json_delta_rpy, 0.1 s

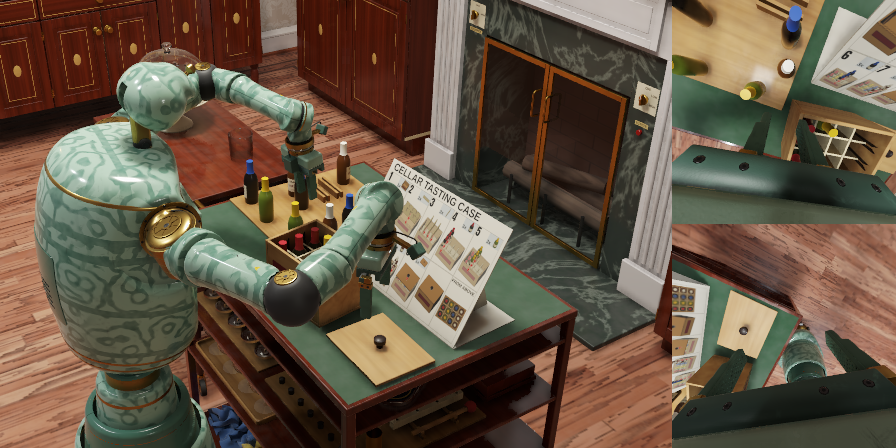R 420 -382 1039, 0 1 -100, -72 -70 0, 110. L 510 144 990, 13 2 -99, 23 -97 1, 36. Base. Camera -286 -1653 2072, 38 77 -51, 90 -44 0

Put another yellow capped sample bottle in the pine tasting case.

{"left": {"position": {"x": -0.8, "y": 17.9, "z": -4.2}}}
